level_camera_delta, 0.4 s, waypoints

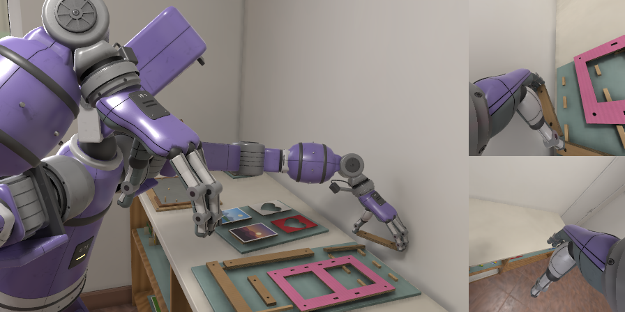R -69 214 495, 0 100 0, 91 0 -43, 96, tips 15 -12 123, 21 106 124, 4 106 125, -13 107 122. L 425 584 1181, 10 99 9, -72 1 69, 96, tips 15 23 117, 21 -114 119, 4 -114 121, -9 -109 121. Base. Camera 661, 1 29 96, 100 -4 0

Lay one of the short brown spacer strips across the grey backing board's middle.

R500500500 L506499523497474501500t500500500i500501501m500500500r497499499 B500500500
